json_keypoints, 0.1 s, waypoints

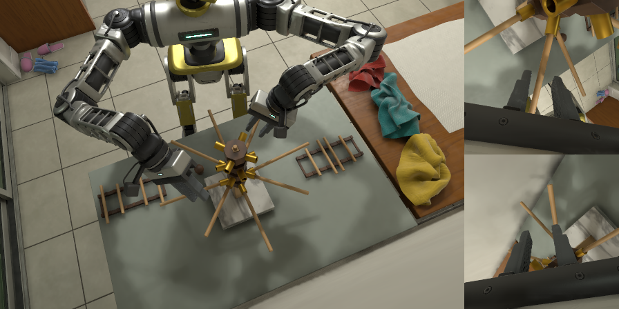R 594 -41 336, 46 49 -74, -25 -73 -64, 30. L 409 124 273, -2 -40 -92, -40 -84 37, 30. Base. Camera 810 37 1005, -42 2 -91, 12 99 -4
{"right": {"points": [537.9, -100.3, 424.6, 599.6, -23.3, 351.9, 587.4, -59.4, 320.2]}, "left": {"points": [411.4, 171.1, 383.4, 398.9, 102.8, 282.5, 418.9, 144.3, 264.1]}, "base": [0.0, 0.0, 0.000]}

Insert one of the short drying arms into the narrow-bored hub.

{"right": {"points": [516.9, -122.1, 419.5, 574.6, -53.6, 337.3, 565.3, -83.6, 314.9]}, "left": {"points": [413.3, 190.8, 403.5, 401.6, 122.5, 302.4, 421.2, 164.2, 284.1]}, "base": [0.6, 0.0, 0.000]}
